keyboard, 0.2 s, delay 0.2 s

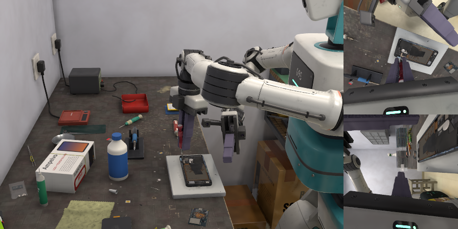R 162 560 969, -19 6 -98, 16 99 3, 0. L 44 571 1065, -6 100 -5, 54 0 -84, 11. Base. Camera 646, 0 41 91, 100 -1 0

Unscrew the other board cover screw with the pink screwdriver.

L> s2 e25 x11
